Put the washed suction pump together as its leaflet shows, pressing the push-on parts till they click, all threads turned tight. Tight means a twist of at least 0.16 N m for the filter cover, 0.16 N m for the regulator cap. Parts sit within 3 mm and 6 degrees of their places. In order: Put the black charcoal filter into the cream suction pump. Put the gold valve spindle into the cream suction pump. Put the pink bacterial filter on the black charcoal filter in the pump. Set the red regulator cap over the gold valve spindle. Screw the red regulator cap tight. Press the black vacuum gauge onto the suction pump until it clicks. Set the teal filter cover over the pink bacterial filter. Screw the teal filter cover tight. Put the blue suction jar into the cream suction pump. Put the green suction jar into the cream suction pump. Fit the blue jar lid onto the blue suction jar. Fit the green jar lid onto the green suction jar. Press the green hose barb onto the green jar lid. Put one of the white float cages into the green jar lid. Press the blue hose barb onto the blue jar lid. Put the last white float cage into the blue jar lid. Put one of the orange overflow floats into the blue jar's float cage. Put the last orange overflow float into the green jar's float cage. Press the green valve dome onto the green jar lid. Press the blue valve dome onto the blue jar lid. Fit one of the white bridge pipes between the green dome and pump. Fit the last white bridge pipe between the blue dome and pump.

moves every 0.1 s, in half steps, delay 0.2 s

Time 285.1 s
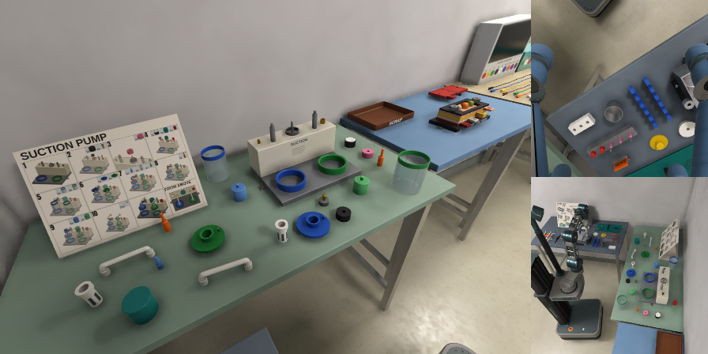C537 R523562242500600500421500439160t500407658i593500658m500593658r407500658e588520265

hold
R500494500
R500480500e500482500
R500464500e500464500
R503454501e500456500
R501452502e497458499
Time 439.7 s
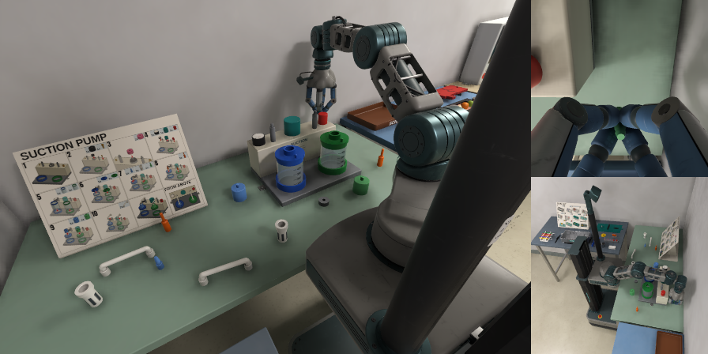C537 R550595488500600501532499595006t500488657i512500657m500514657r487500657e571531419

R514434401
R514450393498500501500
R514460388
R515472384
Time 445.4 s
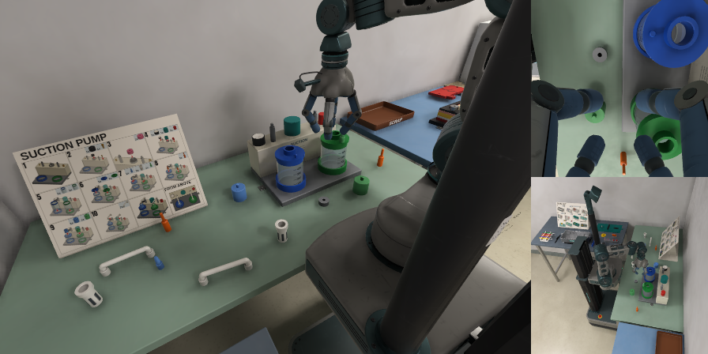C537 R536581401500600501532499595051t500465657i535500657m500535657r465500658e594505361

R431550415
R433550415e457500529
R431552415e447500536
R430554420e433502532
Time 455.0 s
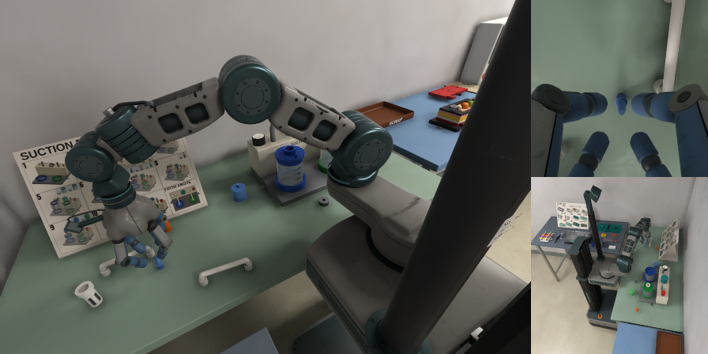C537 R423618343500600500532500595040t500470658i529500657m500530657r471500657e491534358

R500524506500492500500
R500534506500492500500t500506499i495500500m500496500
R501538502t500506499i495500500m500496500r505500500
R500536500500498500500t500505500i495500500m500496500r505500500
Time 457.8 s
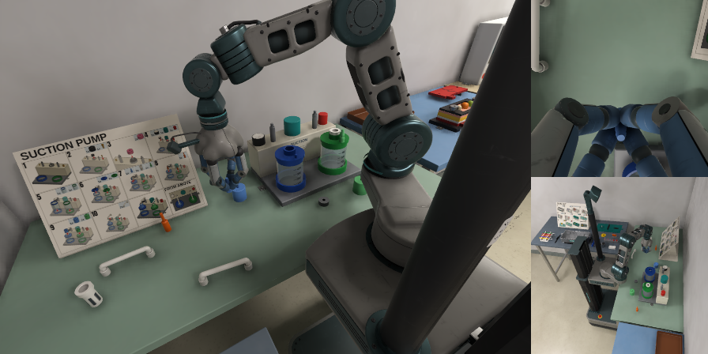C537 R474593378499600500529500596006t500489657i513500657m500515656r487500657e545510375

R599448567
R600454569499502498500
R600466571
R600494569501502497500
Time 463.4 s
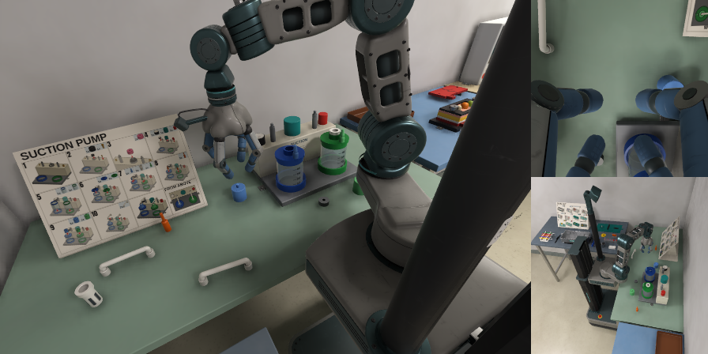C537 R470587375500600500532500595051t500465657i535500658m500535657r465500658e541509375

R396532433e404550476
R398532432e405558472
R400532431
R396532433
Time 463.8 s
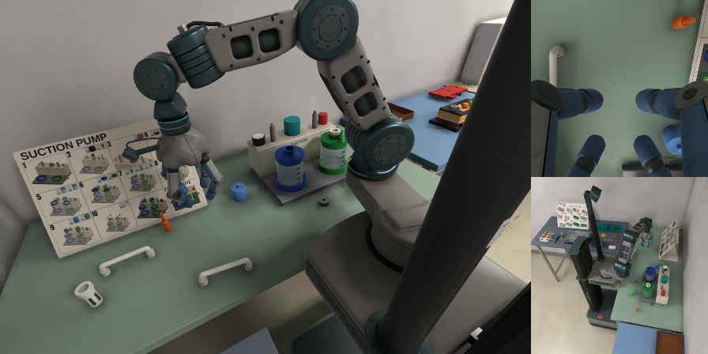C537 R447594360499600500532501595051t500465657i535500658m500535657r465500658e519518369

R403532439
R410528443499500504500
R410528441
R401530435
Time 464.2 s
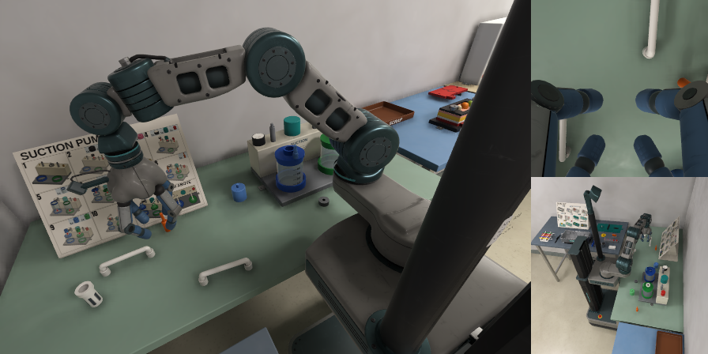C537 R424601344498600499532501595051t500465657i535500658m500535657r465500658e498528360

R396534433
R397534434
R410532443
R426528452499498504500
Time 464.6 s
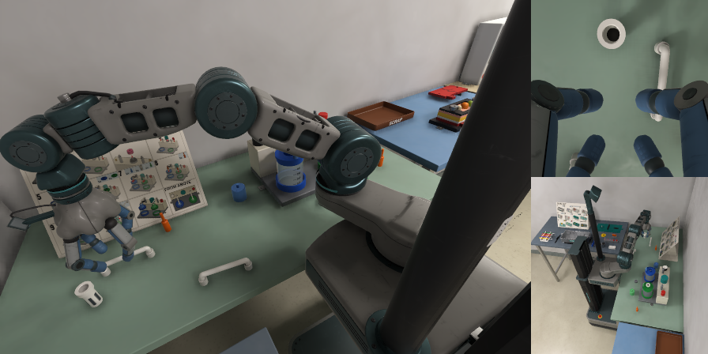C537 R405608331498600499532501595051t500465657i535500658m500535657r465500658e476540347

R448520470
R468514485501500504500
R486508496
R496502499
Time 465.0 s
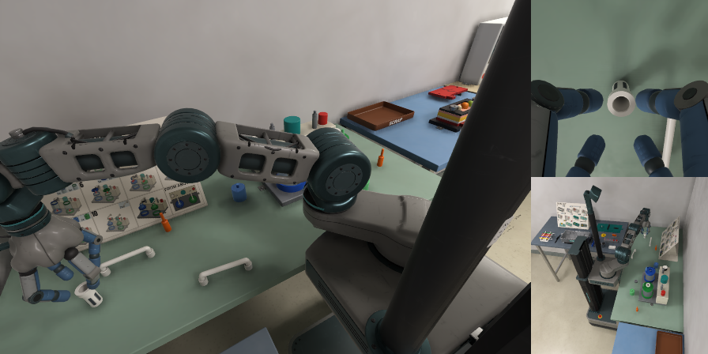C537 R393613323497600499531502595051t500465657i535500658m500535657r465500658e466550337

hold
hold
R499512503t500504500i495500500m500496500r505500500e497514503
R499526503
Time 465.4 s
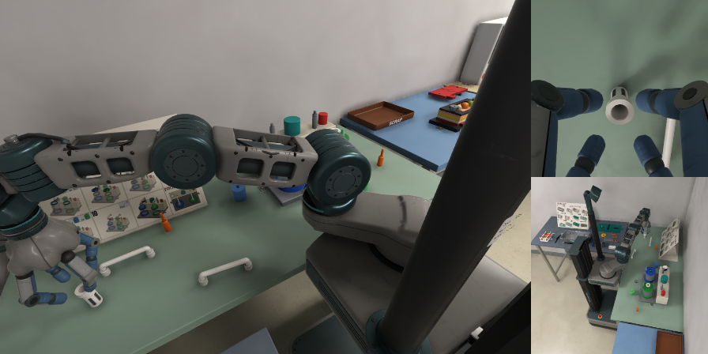C537 R392613323496600500531502595051t500465657i535500658m500535657r465500658e465550337

R501534502t500504500i495500500m500496500r505500500
R501530502t500504500i495500500m500496500r505500500
R501518502t500504500i495500500m500496500r505500500
Rt500504500i495500500m500496500r505500500
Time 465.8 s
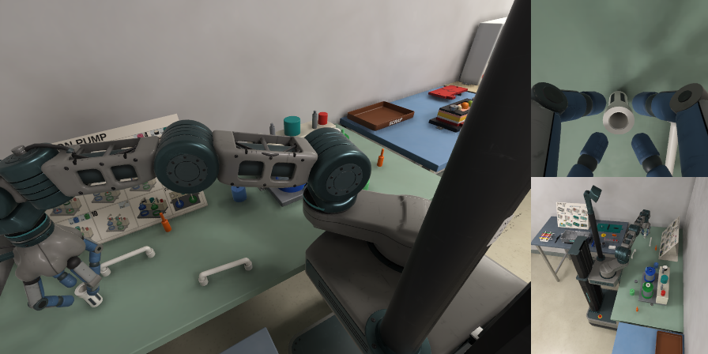C537 R392620323496600500531501595040t500470657i529500658m500530657r471500658e465554338

Rt500504500i495500500m500496500r505500500
Rt500504500i495500500m500496500r505500500
Rt500504500i495500500m500496500r506500500
Rt500499500i500500499m500496500r500500499
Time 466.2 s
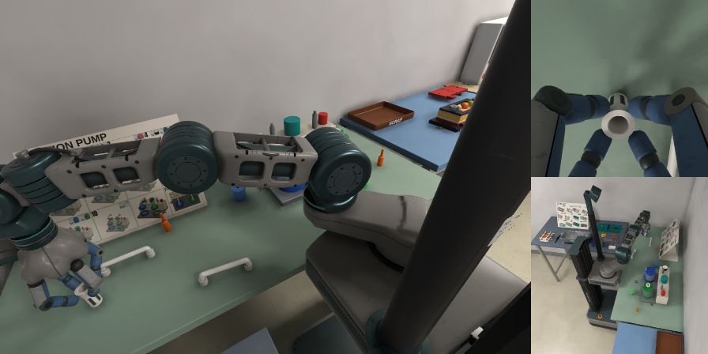C537 R392620323496600500531502595032t500474657i524500658m500526657r476500658e465554338

R500496500i500500499m500496500r500500499
R500484500t500502500i496500499m500499500r505500499
R503470501t500507498i489500496m500493497r512500496
R511470509t500512495i482500492m500487493r518500492
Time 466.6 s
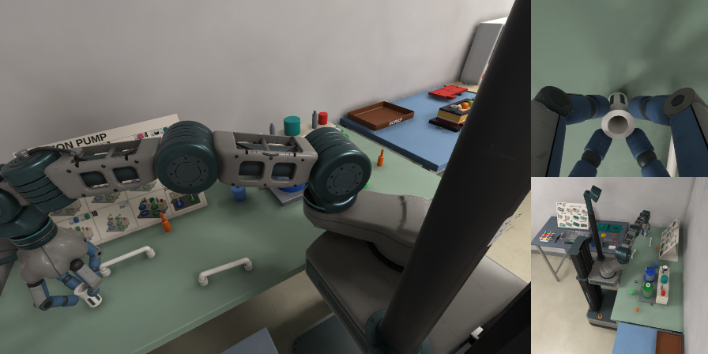C537 R392618323496600500531502595029t500474658i524500658m500523657r476500658e465553338

R522478516t500513494i479500490m500482491r521500490
R531480524
R539478529m500484492r521500490
R558472544
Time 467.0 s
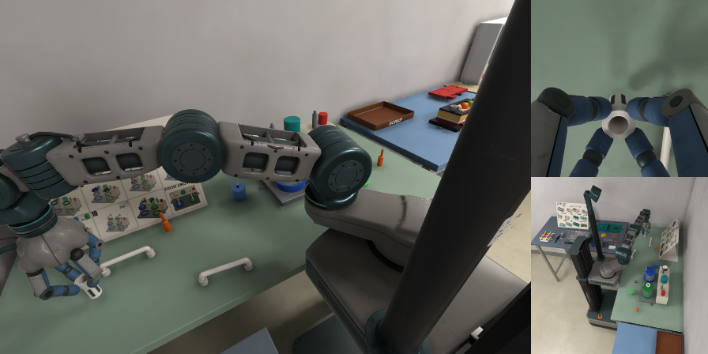C537 R396613326496600500531502595026t500476657i523500658m500522657r477500658e469548341

R576464560
R590458570e584444565
R594458571e590450564
R594458571
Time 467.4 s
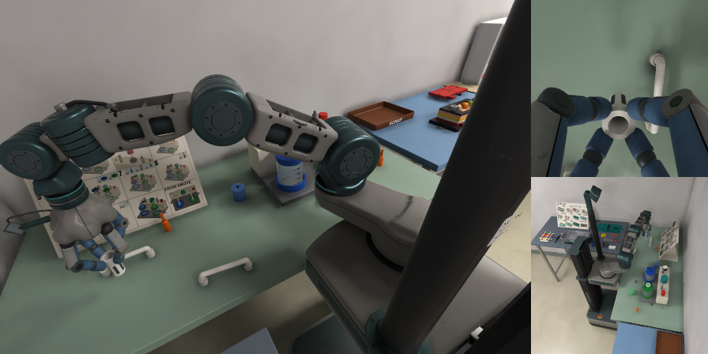C537 R411606338495600500532502595026t500476657i523500658m500522657r477500658e485536353

R595458572499502498500
R595458572
R595458572
R595458572
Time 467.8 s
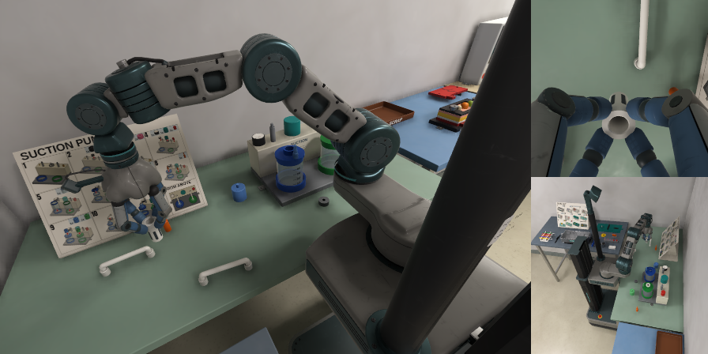C537 R434596356495600500532502595026t500476657i523500658m500522657r477500658e506525365

R595460572
R595460572
R595458572i480501490r521501489
R595456572i480501490r521501489
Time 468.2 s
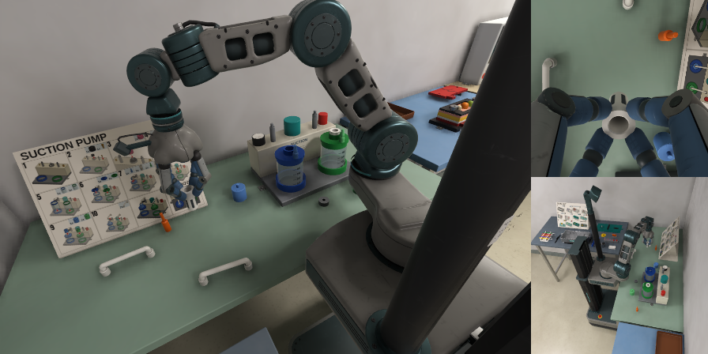C537 R452589369495600500532502595026t500476657i523500658m500522657r477500658e527515373

R593456573i480501490r521501489
R593456573i480501490r521501489
R593456573i480502490r521502489
R595462572499502498500t500511495i480502490r521502489
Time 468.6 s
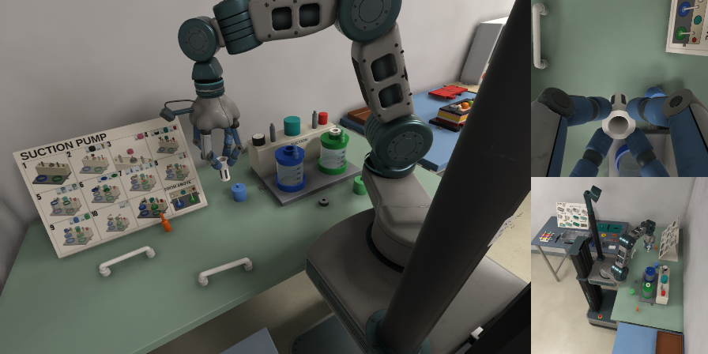C537 R475578387495600500532502595026t500476657i523500658m500522657r478500658e547509377

R595470574i480502490r521502489
R596480576i480502490r521502489
R598490576i480502490r521502489
R592504569i480502490r521502489
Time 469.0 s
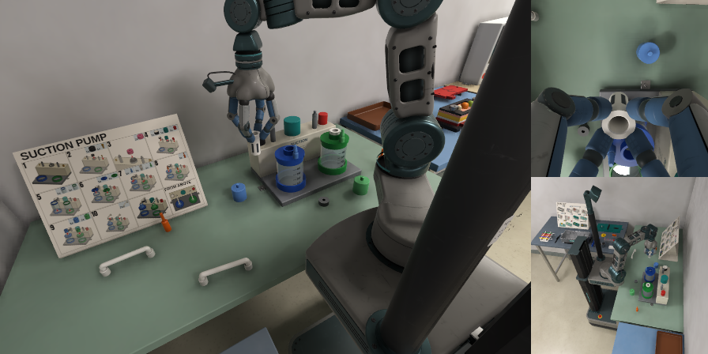C537 R494573401496600499533502594026t500476657i523500658m500522657r478500658e565507378

R580518560i480502490r521502489
R553532542i480502490r521502489
R526536521i480502490r521502489
R509524508i480502490r521502489
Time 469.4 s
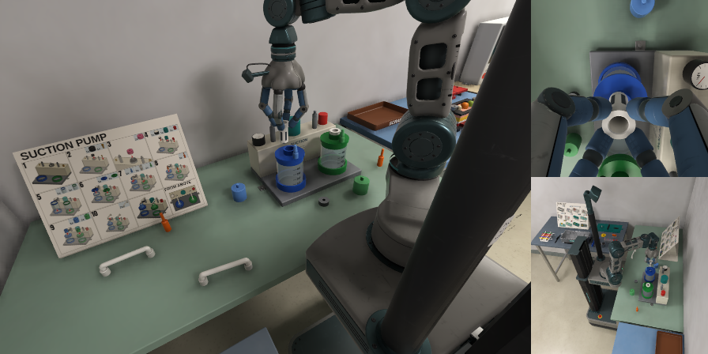C537 R511576413496600499533502594026t500476657i523500658m500522657r478500658e575506376

Ri480502490r521502489
Ri480502490r521502489
Ri480503490m500485493r521503489
Ri480503490r521503489
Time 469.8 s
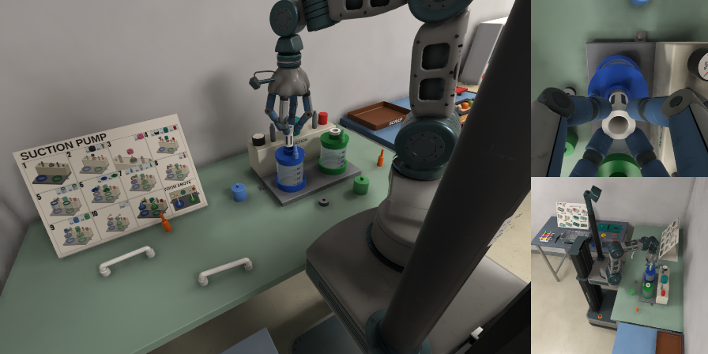C537 R512579414496600499533502594026t500476657i523500658m500522657r478500658e575506376

Ri480503490r521503489
R500504500i480503490r521503489
R499512498501500497500i479503490r521503489
R499522498i479503490r521503489
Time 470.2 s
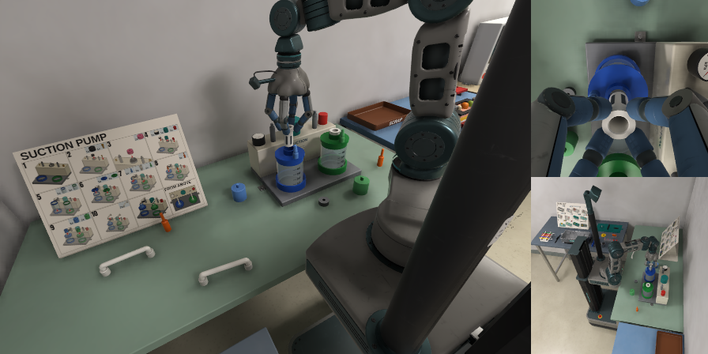C537 R512580414496600499533502594026t500476657i523500658m500522657r478500658e575506376

R497530499501500497500i479503490r521503489
R500536500i479503490r521503489
R500542500i479503490r521503489
R500544500i479503490r521503489
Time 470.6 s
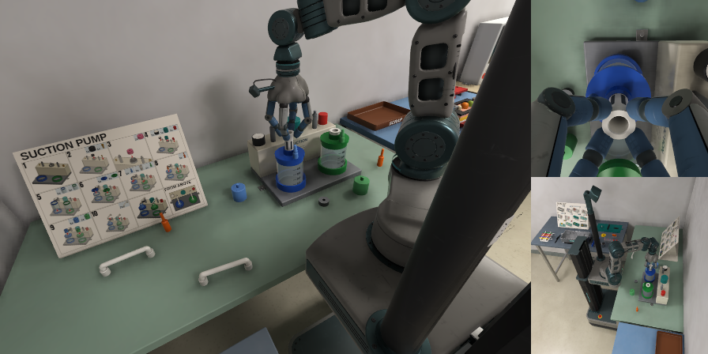C537 R512586414498600500533500594026t500476657i523500658m500522657r478500658e573506377

R500540500i479503490r521503489e496510506
R500528500i479503490r521503489
R502512499i479503490r521503489
Ri479503490r521503489
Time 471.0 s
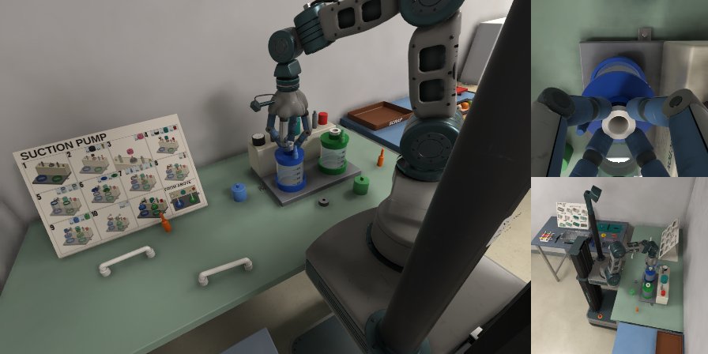C537 R512594414498600500533500594026t500476657i523500658m500522657r478500658e572508378

Ri479503490r521503489
Ri479503490r521503489
Rt500505498i489502495m500492496r511502495
R500502500t500501500i499500500m500501500r499500500
Rt500498500i502500500m500502500r498500500
Rt500496500i504500500m500504500r496500500
R498490501t500496500i504500500m500504500r496500500
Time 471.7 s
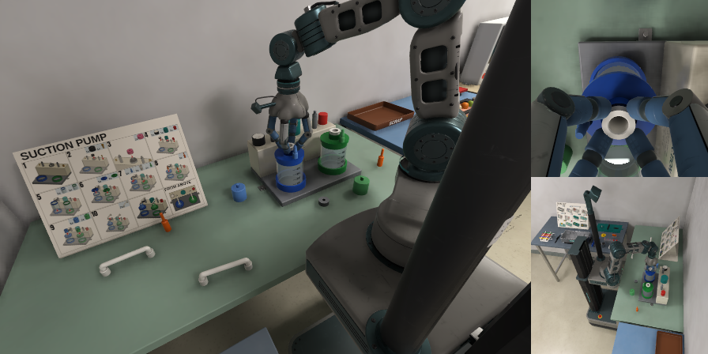C537 R512594414498600500533500594029t500475657i524500658m500524657r476500658e572508378

R496468499t500497500
R477448493t500499500i503500500m500502500r497500500
R446442482m500502500
R415450471
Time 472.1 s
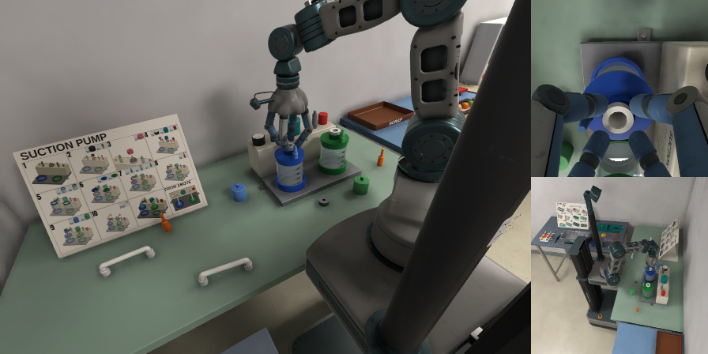C537 R510588414498600500533500594037t500471657i528500658m500527657r472500658e572507378

R393466463
R383484458
R380500453
R381510450
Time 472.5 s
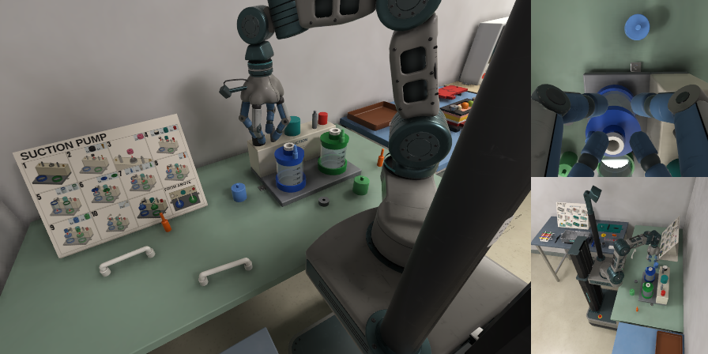C537 R488580406498600500533500594038t500471657i529500658m500529657r470500658e557509381

R383518451500500500500
R385526451e396532498
R387532450500500500500e395540494
R391536449
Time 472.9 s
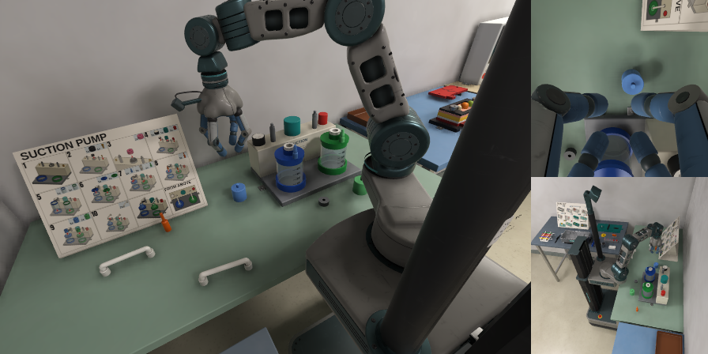C537 R463584396499600500533500594038t500471657i529500658m500529657r470500658e534514381

R390540451
R390546453
R393552455
R400560457500500500500
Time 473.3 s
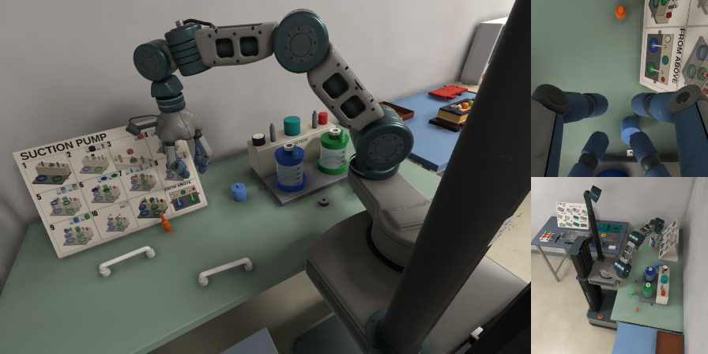C537 R436594384500600500534500594038t500471657i529500658m500529657r470500658e511524378

R407566460
R428566471e431554480
R457556484e461542489
R484536495
